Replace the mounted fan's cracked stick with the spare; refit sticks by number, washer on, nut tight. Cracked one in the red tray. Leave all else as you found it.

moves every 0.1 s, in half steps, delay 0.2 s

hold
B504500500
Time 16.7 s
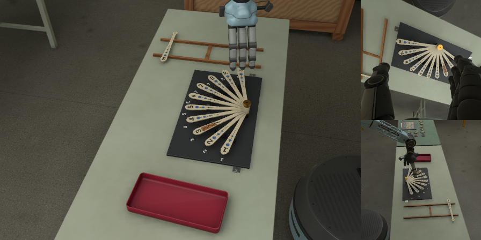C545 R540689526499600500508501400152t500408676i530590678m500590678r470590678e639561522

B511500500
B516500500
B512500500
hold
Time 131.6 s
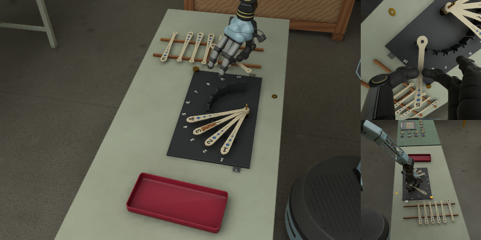C545 R543720550487599491418484445005t500484658i530594676m500512661r470595676e626568535

R522512585502538500500
R520516579502538500500
R521520573502538500500
R521524569502538500500
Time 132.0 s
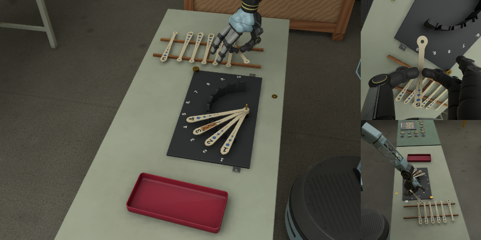C545 R548723569485599495406484470005t500484658i530594676m500512661r470595676e627569539

R517526563502538500500
R513528555500538500500
R512530547500538500500
R512538537502534500500
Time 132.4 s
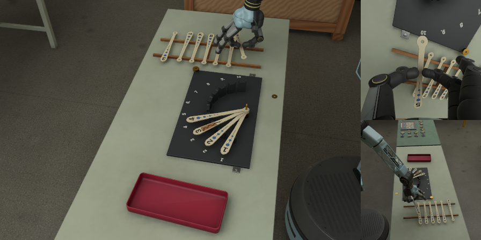C545 R552728583484599499401484497005t500484658i530594676m500512661r470595676e625571543

R509546528502528500500
R505550516502518500500
R502548508
R502538500
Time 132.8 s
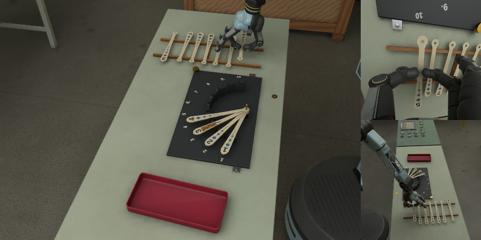C545 R554737590484599503403484520005t500484658i530594676m500512661r470595676e619575546

R500528498
R500518498
R500510500
hold
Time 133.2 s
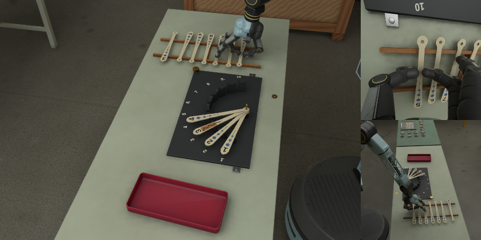C545 R554744591484599503404484522005t500484658i530594676m500512661r470595676e615580550

hold
R500500500500502500500t500503499m500491494
hold
hold
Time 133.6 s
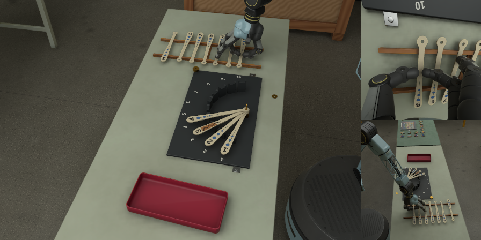C545 R554745591484599504404484522005t500484658i530594676m500512661r470595676e614580550

R500502500t500503499m500493496
R500506498t500501500m500498499
Rt500500499m500501500
R500504500t500499499
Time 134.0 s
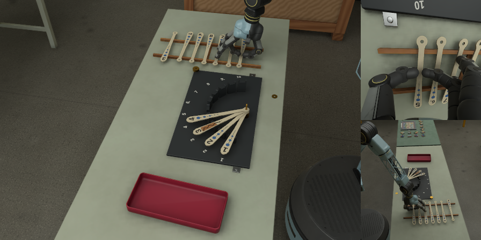C545 R554745591484599504404483522005t500483658i530594676m500512660r470595676e614581550

Rm500502500
R502502500t500498500m500502500
Rt500496500i500501499m500504500r500501499
R502500498t500494500i500510495m500507500r500509496
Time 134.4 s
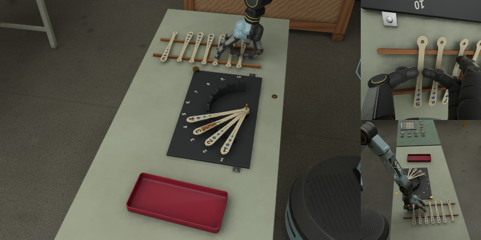C545 R554746591483599504404483522007t500482658i530595676m500513660r470595676e614581551

R500488498i500522488r500515491
R498474496500496500500t500498500i500520488r500522486
R497460488500486500500i500516489m500501500r500517488
R495456480500476500500i500509492r500513490
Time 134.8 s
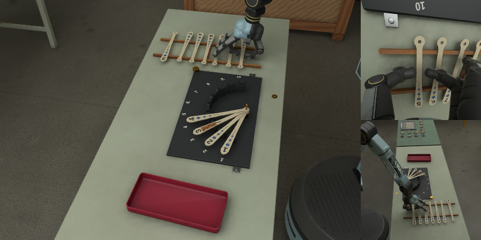C545 R554744590484599504404483522019t500477658i530611668m500520660r470607670e615580550

R491460472500468500500i500506495
R492466466498464498500i500502498
R490474459498464498500
R488476453498464500500i500505496r500501499
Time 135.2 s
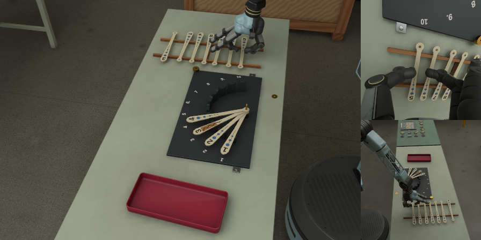C545 R553736585483599501402483504020t500477658i530620661m500520660r470623658e620576548

R487478445500462500500
R485480443500462500500i500503497
R483482437498462500500
R483484433498462500500
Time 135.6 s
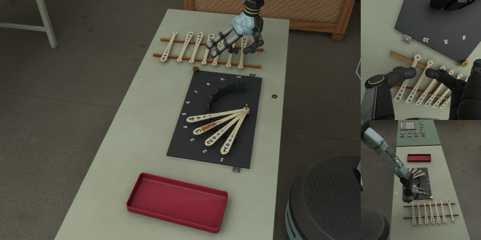C545 R550731575484599497404484477020t500477658i530624657m500520660r470624657e624573546

R483486431500464500500
R481488427500464500500
R482490425498462498500
R480492423498462498500
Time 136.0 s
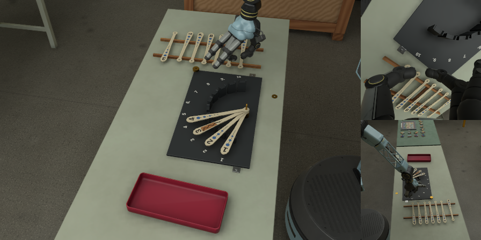C545 R547728561486599493414484452020t500477658i530625657m500520660r470624657e625571543

R480494423500462500500
R480496421500464500500
R480496423500464500500
R480500425498462500500
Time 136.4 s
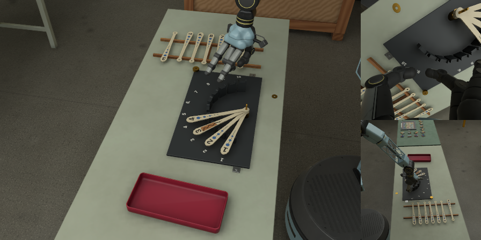C545 R543726545489599490431485429020t500477658i530625657m500520660r470624657e623571539

R482502425498462500500
R484504425498462500500
R481506427500462500500
R481508431500464500500
